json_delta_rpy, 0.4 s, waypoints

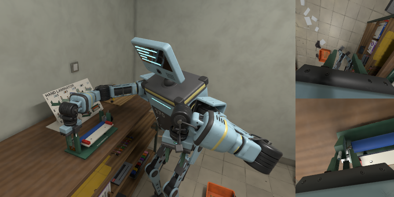R 641 -183 86, 1 -2 -100, -87 -49 0, 31. L 380 338 221, 0 0 -100, 51 -86 0, 48. Base. Camera 799 666 719, -57 -71 -41, -79 61 5

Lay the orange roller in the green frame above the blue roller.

{"right": {"position": {"x": -0.1, "y": -0.3, "z": 35.7}}, "left": {"position": {"x": 0.0, "y": -0.1, "z": 0.0}}}
